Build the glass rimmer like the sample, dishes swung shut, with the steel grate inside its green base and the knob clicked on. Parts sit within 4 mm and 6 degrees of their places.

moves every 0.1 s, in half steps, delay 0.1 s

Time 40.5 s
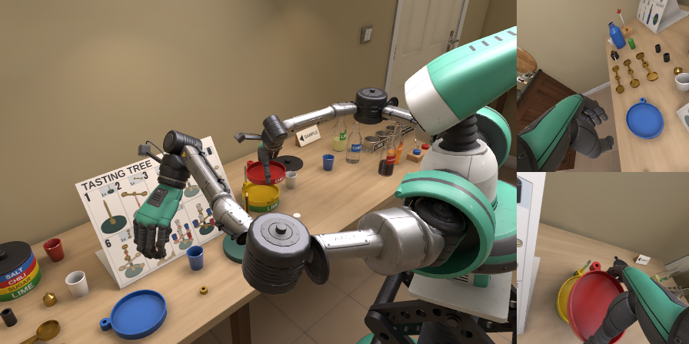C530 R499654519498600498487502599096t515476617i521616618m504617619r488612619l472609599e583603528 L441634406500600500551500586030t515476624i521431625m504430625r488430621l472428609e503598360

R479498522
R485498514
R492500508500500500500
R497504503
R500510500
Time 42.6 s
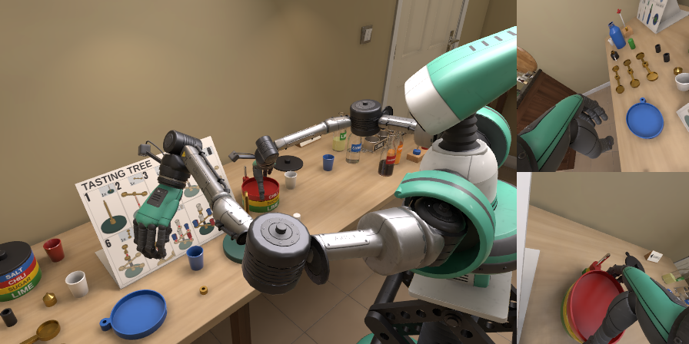C530 R494673524499600497488503599096t515476617i521616618m504617619r488612619l472609599e579612525 L441634406500600500551500586030t515476624i521431625m504430625r488430621l472428609e503598360

R500500500500500500500i500482506 Lt500502500i500497500
Lt500515502i500481500m500490501r500496501
Lt500537497i500465495m500469498r500482501l499489499
Lt500550487i500452486m500453491r499460495l497472494
Lt500540483i500460482m500458486r500453487l497460485
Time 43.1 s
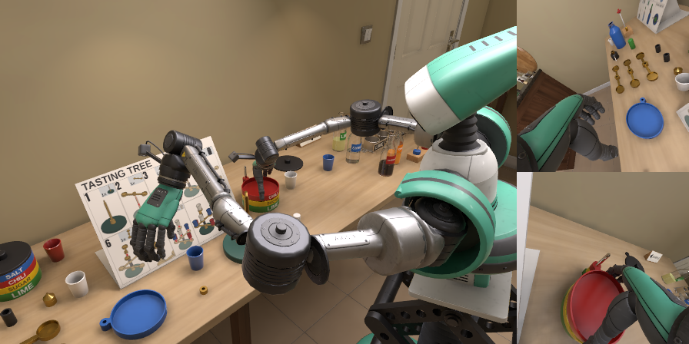C530 R494674524499600497488503599096t515476617i521616618m504617619r488612619l472609599e579612525 L441634406500600500551500586081t515502625i521403623m504409625r487418623l471421609e503598360

Lt499525484m500470485r500461484l497464480
Lt500510491i500490493l501480485
Lr500490493l502491491
Ll501494493
Rt499507503i500491503m500495501r500495502 L496506499
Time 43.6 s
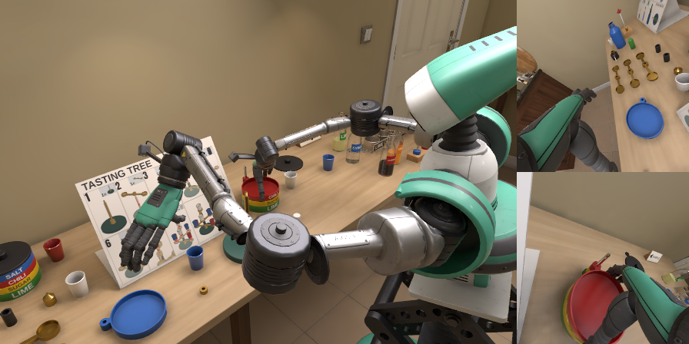C530 R494674524499600497488503599096t515476617i521616618m504617619r488612619l472609599e579612525 L441634406500600500551500586096t515536607i522370607m504370608r487370605l470378587e503598360

R500498500t500499500i500500501m500500501r500500501 L489520499
R500496500t497499499i500501499m500501499r500501499l500501499 L479544497
Rt499499499i500501499m500502499r500501499l500502498 L462572498
R500490500t502498498i500501498m500502497r500502498l500503498 L451594496
R500480500t498498498i500502498m500502497r500502498 L445604496e493528527
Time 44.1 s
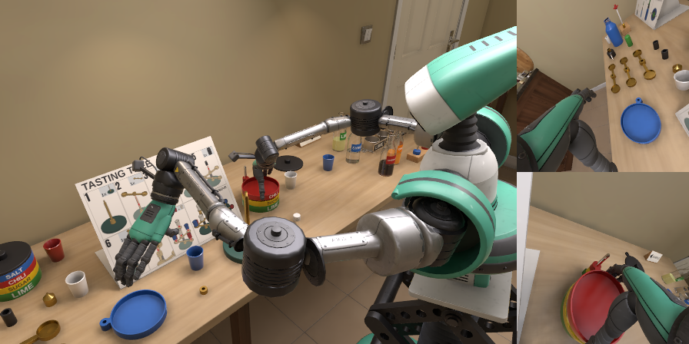C530 R494673524499600497488503599096t515474616i522619616m504619618r487614618l473608600e579612525 L435646406501600499551500586096t515536606i522370607m504370608r487369604l469375583e502601361

R505466513500498500500t499493494i500508494m500507494r500510493l500509493 L445606494501500502500e492528533
R515452535t499491491i500511491m500511491r500512490l497515485 L449600495
R529454563502496499500m500509493 L460582496
R540470589502492499500r500508493 L471554499
R546486604500490500500 L484528500
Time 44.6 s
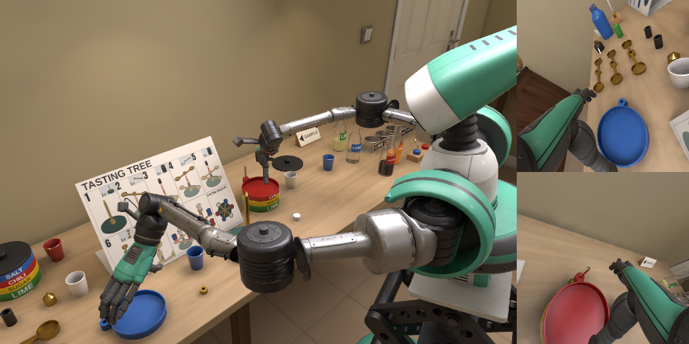C530 R498663534499600498485502599096t515464606i522630607m504630609r487626608l470624585e584607530 L422671404501600500551500586096t515536606i522370607m504370608r487369604l469375583e500610371

R549492609499490498500
R549494609501490498500
R547494610502492499500
R547496610502492501500
R547498610502492499500 L500500500
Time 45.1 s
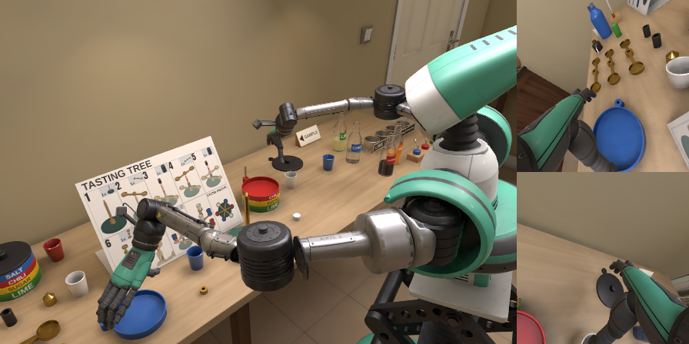C530 R511661564500600499476501597096t515463606i522630607m504631608r487630605l469625583e602605541 L421674404500600500551500586096t515536606i522370607m504370608r487369604l469375583e500611373

R546498604502492499500
R542498597502492501500
R535498580502494501500
R524498554502496499500
R511498528
